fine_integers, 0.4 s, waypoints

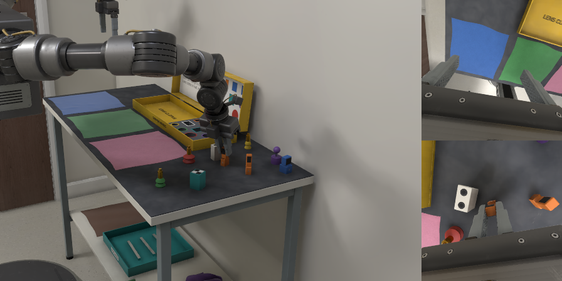R 590 -430 850, 31 13 -94, 39 -92 0, 16. L 541 329 1093, 0 0 -100, 0 -100 0, 110. Base. Camera -215 -1605 1436, 50 78 -36, 85 -53 2
59024,-42956,84991,-29709,-5979,-5208,1623,54078,32938,109278,31415,-2,-9,11000,0,0,0

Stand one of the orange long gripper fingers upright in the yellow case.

59062,-43001,85273,-29713,-5981,-5205,1122,54076,32962,109273,31413,-1,-6,11000,1,0,-1
